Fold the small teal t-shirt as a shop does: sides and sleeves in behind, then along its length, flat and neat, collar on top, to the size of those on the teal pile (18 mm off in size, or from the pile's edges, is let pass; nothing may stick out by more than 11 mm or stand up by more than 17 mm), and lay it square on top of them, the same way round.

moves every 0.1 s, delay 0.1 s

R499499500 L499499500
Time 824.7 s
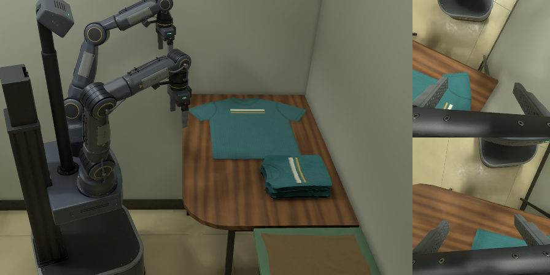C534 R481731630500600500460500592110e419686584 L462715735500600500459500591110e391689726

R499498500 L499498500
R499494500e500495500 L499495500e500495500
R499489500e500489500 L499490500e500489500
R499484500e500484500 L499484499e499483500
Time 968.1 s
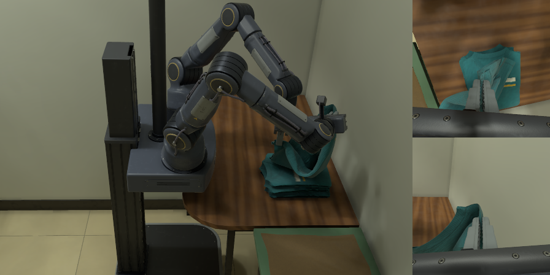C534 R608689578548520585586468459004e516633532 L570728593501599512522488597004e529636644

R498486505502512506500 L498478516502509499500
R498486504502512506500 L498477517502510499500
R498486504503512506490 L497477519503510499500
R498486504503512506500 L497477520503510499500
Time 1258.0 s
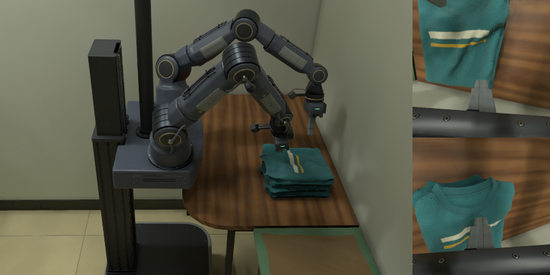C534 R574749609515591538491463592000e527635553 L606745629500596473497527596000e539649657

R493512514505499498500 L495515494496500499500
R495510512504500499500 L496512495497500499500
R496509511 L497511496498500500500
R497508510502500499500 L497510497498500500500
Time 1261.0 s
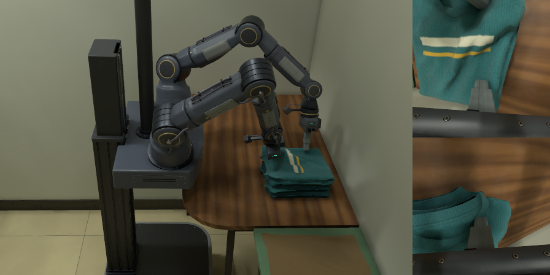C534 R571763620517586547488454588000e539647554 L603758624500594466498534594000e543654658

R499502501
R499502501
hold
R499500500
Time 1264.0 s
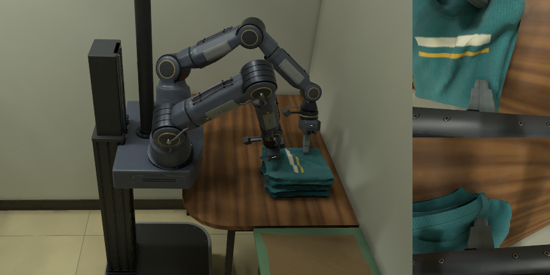C534 R571764620517586547488454588000e540648554 L603761624500594466498534594000e544656658

L499500501
L499502501
L499503500
L499503500
L500502500
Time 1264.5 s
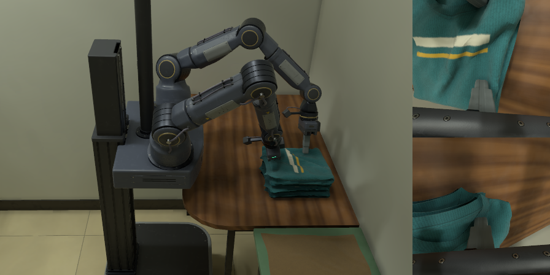C534 R571764620517586547488454588000e540648554 L603762624500594466498534594000e544656658

L499502501
L499502500
L499503500
L499503500
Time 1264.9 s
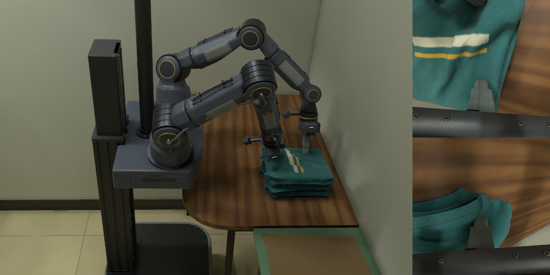C534 R571764620517586547488454588000e540648554 L603763624500594466498534594000e545657658

L499503501
L499502501
L499503500
L499499500
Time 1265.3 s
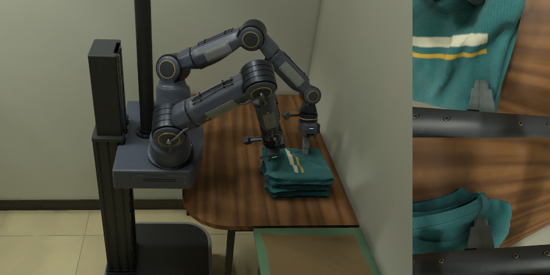C534 R571764620518586547488454588000e540648554 L603764624500594466498534594000e545658658

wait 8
L499500500
hold
hold
L500501500
L501500501
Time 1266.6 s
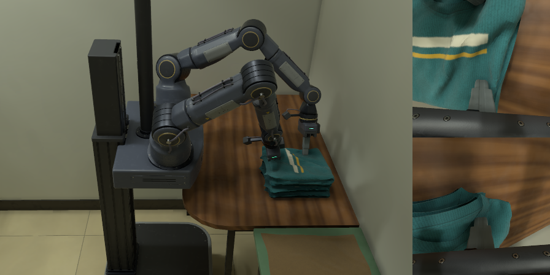C534 R571764620517586547488454588000e540648554 L603764624500594466498534594000e545658658

L502500501
L503500501
L503500501
L503500501
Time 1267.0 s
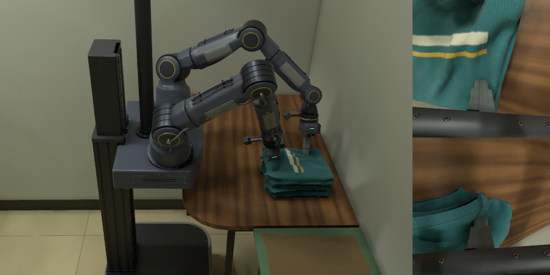C534 R571764620518586547488454588000e540648554 L604764624500594466498534594000e546658658

L503500501
L502500501
L502500501
L502500501
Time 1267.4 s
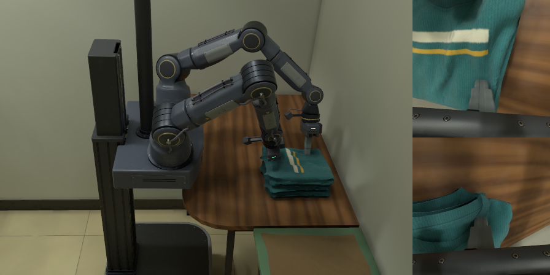C534 R571764620518586547488454588000e540648554 L605764624500594466498534594000e546659658

L503500501
hold
L501501501
hold
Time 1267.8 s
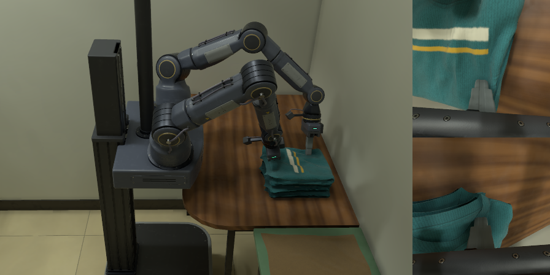C534 R571764620518586547488454588000e540648554 L607764624500594466498534594000e547660658

L500500501
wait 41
L500500500
L501500500
L502500501
hold
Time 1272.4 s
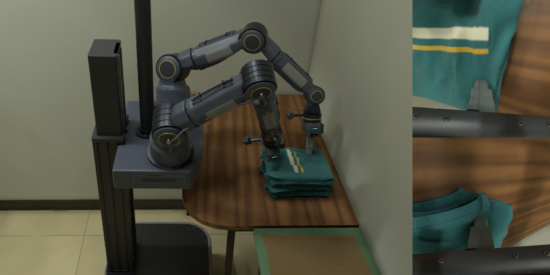C534 R571764620518586547488454588000e540648554 L607764624500594466498534594000e547660658

L502500501
L502500501
L502500501
L502500501
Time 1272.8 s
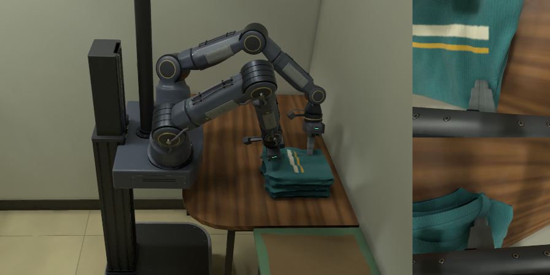C534 R571764620518586547488454588000e540648554 L608764624500594466498534594000e547661658

hold
hold
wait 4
R499499500 L500498501
R499497500 L500495501
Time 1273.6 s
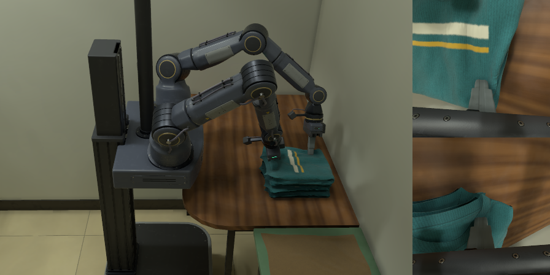C534 R571764620518586547488454588000e540648554 L609764625500594466497534594000e547662658

R499494500 L500491501
R499491500 L499489500
R498489500 L498487500
R499488499499500500500 L498487501
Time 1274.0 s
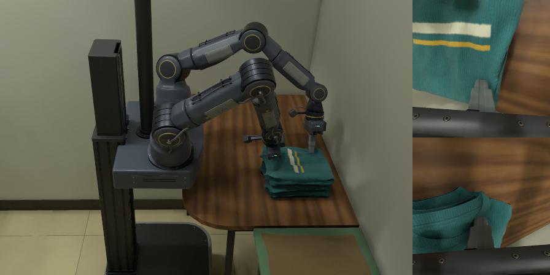C534 R571762620517586547488454588000e539646554 L609761625500594466497534594000e547660658

R500485495496501501500 L497484503502500500500
R500482488493501502500 L496480505504500500500
R501478480492501503500 L494477508506500500500
R502474471492501503500 L492474512506500500500
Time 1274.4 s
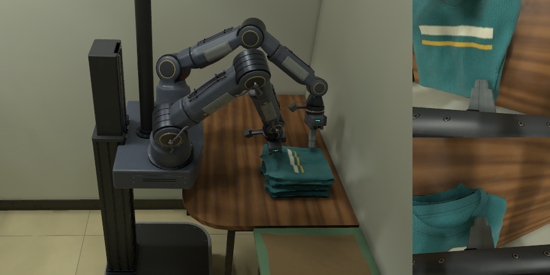C534 R571757617516589543490459590000e534640557 L608755626501595468498532595000e544656658

R502473467492501503500 L490473513506500500500
R503473465491501503500 L488472514506500500500
R503474467491501504500 L488473511506500500500
R502475471491501504500 L487475508506500500500
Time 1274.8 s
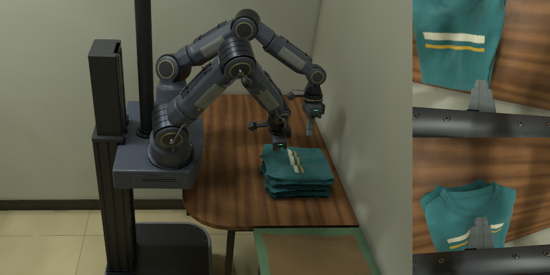C534 R572746604512594532493469595000e522632555 L605744631501597477498523597000e538647657

R502478476492501503500 L487478505505500500500
R502480480493501502500 L486481503505500501500
R503481482494501502500 L485482502504500501500
R504482482494500502500 L484482501504500500500
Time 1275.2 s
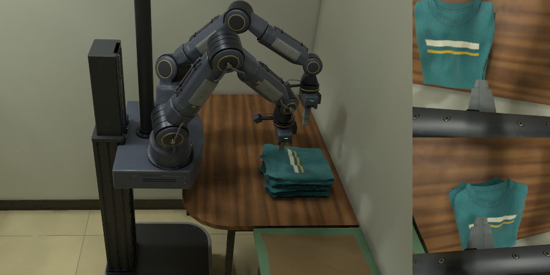C534 R573736593508597521496479598000e515627554 L600735634501599484498516599000e531640656

R504482484494500502500 L482483501504500500500
R504483485494500502500 L480483501504500501500
R504483485494500502500 L479484501504500501500
R505484486494501501500 L478484500504500500500
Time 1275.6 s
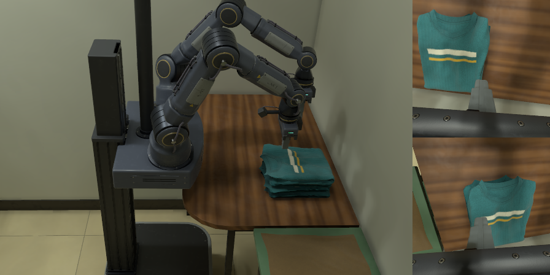C534 R574729586505599513496487599000e512626554 L593728634501600490497510599000e524635655

R505484488494501501500 L476485500504500500500e479487494
R505485490494500502500 L475486500504500500500
R506486491494500502500 L474488499504500501500
R506489492494500502500 L475490499504500501500
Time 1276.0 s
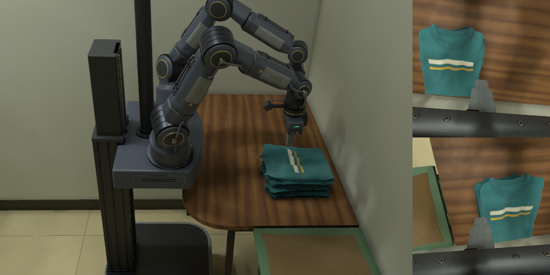C534 R576722581502600505497495600000e511625555 L584722635501600496497504600000e515629654

R503493496 L483494500
hold
R499499501
hold
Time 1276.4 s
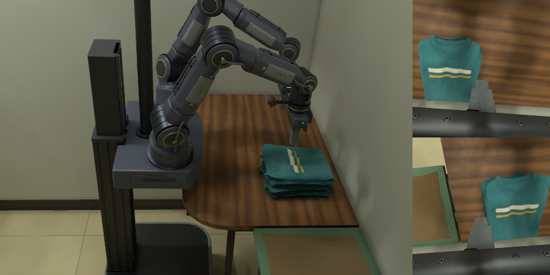C534 R578720578500600500497500600000e512625556 L577719635500600499497501600000e509626654

L499499500
hold
hold
L499499499
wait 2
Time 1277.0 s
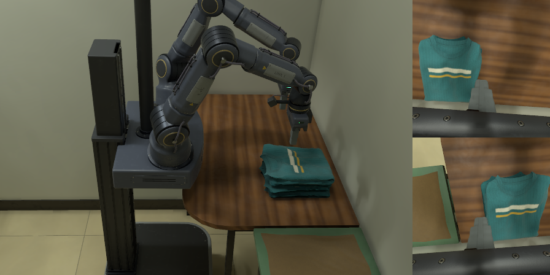C534 R578720579500600500497500600000e512625556 L577719634500600499497501600000e509626654

hold
R499502501500500500514 L499502500
R500505502 L499505500499500499500
R501510505 L499510499497500499500
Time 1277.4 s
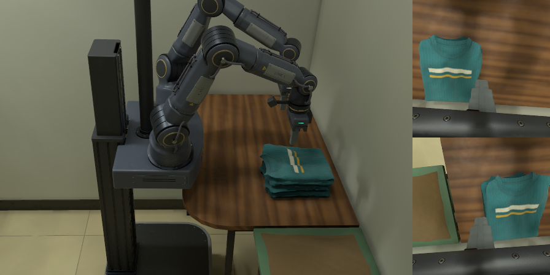C534 R578720579500600500497500600000e512625556 L577720634500600499497501600000e509626654

R501515507 L500515498495500500500
R501520509 L501521496493500500500
R502524511 L502525495491500499500
R503526512 L501527495491500499500
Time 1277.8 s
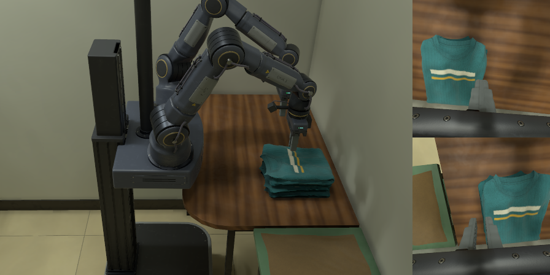C534 R579727581500600500497500600014e516627558 L578727633500600491497509600000e512627655

R502526512 L501526496491500499500
R502526511 L501526496491500499500
R502525511 L501526495491500499500
R502526511 L501527495491500499500
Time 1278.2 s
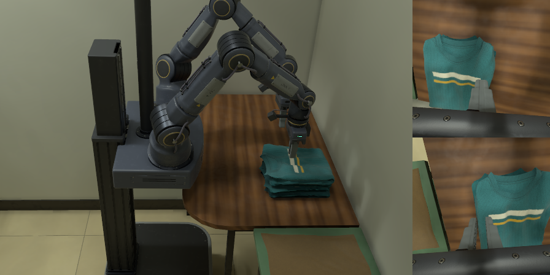C534 R581739586500600500497500600014e523631562 L579739630501598479498521598000e519630659

R503526511 L501527495491500499500
R503525511 L502526495491500499500
R502525511 L501526495491500499500
R502523509 L501523496492500500500
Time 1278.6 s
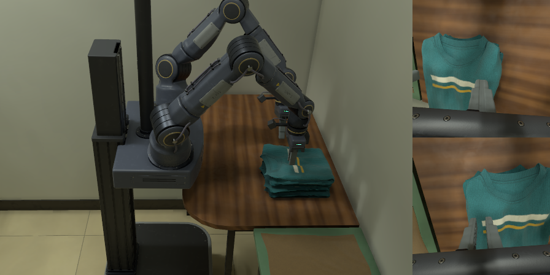C534 R583750591500600500497500600014e531636566 L580750628502594466498534594000e528636664

R502518507 L500518496494500500500
R501512505 L500512497496500499500
R500507504 L499507498497500499500
hold
